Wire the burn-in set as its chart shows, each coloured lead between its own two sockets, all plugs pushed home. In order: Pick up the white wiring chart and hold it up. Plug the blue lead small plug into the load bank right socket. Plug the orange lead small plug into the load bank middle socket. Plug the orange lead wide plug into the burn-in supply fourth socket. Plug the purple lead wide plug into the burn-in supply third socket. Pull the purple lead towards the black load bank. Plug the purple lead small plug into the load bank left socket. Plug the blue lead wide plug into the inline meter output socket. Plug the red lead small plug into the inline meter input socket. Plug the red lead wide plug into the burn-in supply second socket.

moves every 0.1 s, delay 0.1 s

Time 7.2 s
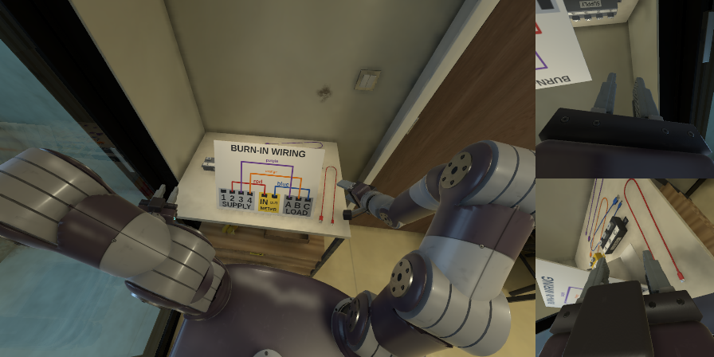C551 R572643354477561576560570462056e571543285 L419622339492525597405469500029e438541277 E513551

R503500514513483501500
R502500513513482500500
R501501511513481500500
R498502507513480501500
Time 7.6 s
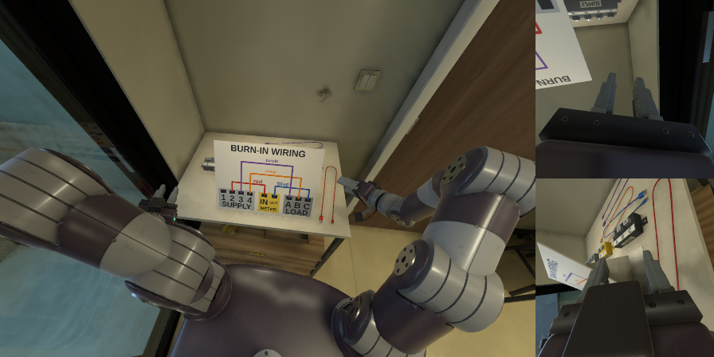C551 R573643360455546577566575494056e582552292 L419622339492525597405469500029e438541277 E513551

R494503503513479501500
R490504499513478502500
R489505496513477502500
R488505495513475501500
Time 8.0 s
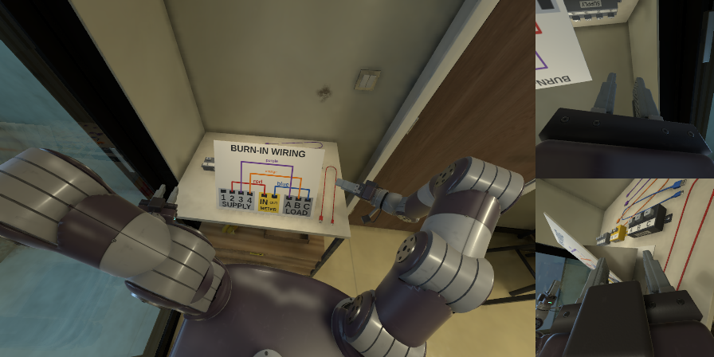C551 R569645362430530565560574530056e591564299 L419622339492525597405469500029e438541277 E513551

R488506494513473500500
R488507494513472499500
R488507493513471498500
R489507493513472497500
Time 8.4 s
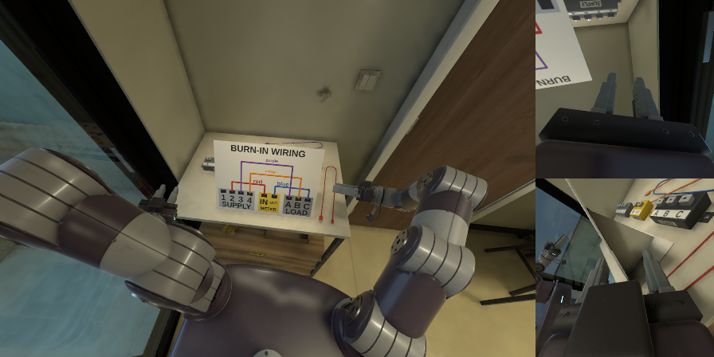C551 R564648359409520535539564566056e595578306 L419622339492525597405469500029e438541277 E513551

R490507493511473497500
R492506494508479497500
R495505496505487498500
R497502497502494499500
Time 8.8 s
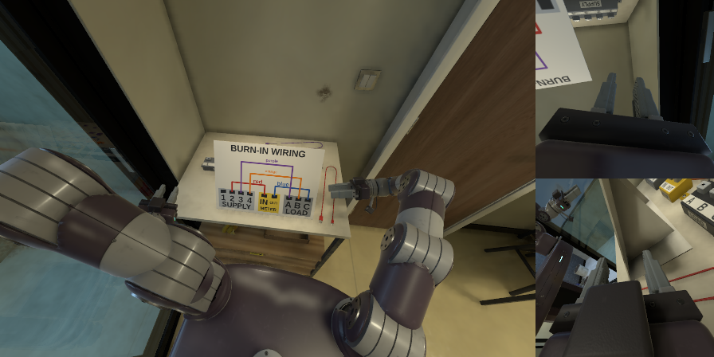C551 R561651357402522503514551585056e593590313 L419622339492525597405469500029e438541277 E513551

hold
R500498499501500500500
hold
R500499500500500500500
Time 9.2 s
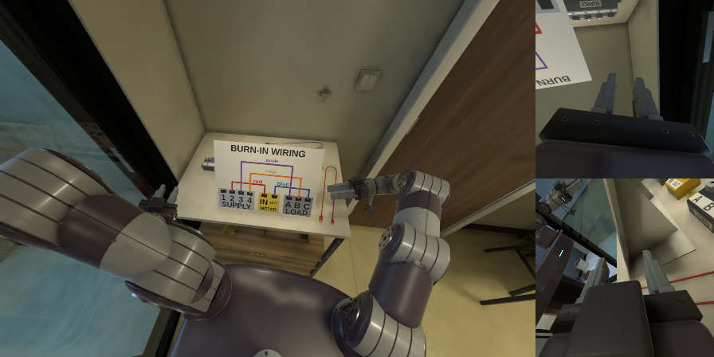C551 R560652356403522500511550586056e592591315 L419622339492525597405469500029e438541277 E513551

hold
hold
hold
R499498498
L499499498
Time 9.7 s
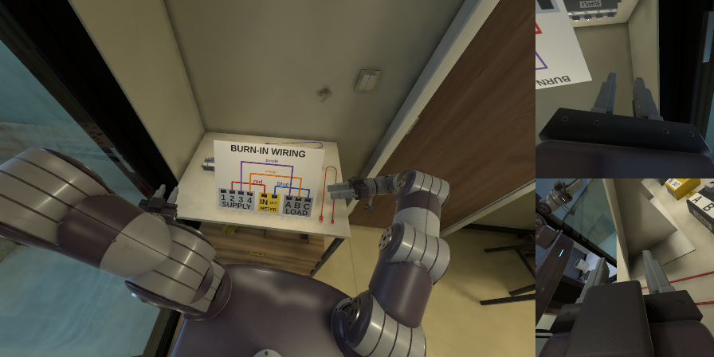C551 R560652357403522500511550586056e592591315 L419622339492525597405469500029e438541277 E513551

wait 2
L500499499
hold
R488501497
R468505495
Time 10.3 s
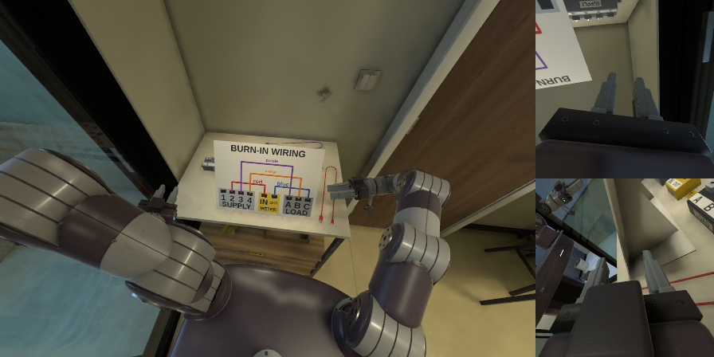C551 R560652356403522500511550586056e592591315 L419622339492525597405469500029e438541277 E513551

R455508494
R454507494
R461506495500500500486
R471505497
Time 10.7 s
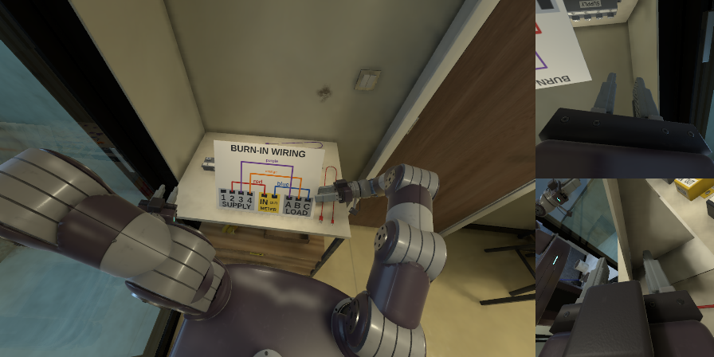C551 R543655354403522500511550586056e584587317 L419622339492525597405469499029e438541277 E513551

R482504498
R493501499
hold
hold
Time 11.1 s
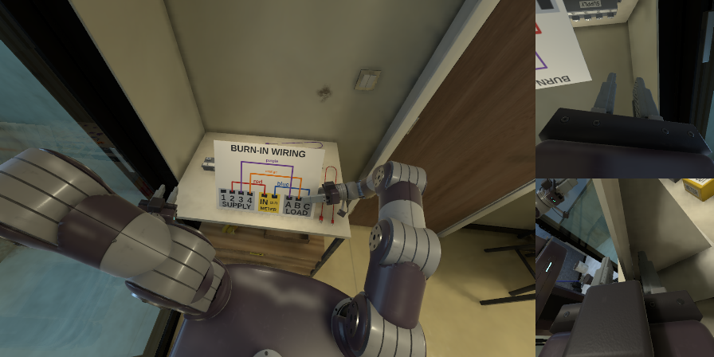C551 R534657354402522500511550586042e579587319 L419622339492525597405469500029e438541277 E513551

R500499499500500500460
R500499499500500500460
R500499499500500500472
hold
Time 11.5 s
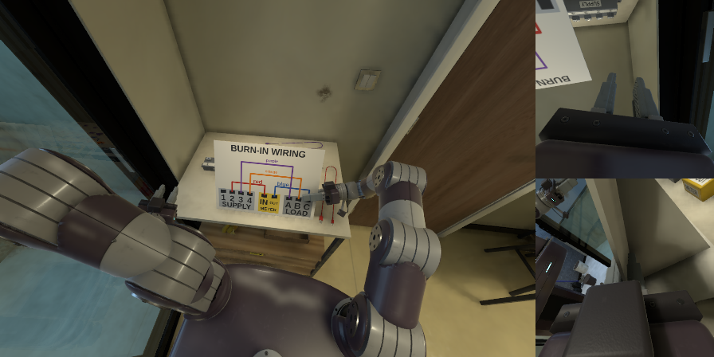C551 R534657354403522500511550586007e579587319 L419622339492525597405469500029e438541277 E513551

hold
hold
R500499499
L500499499
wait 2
R500493498501500500500
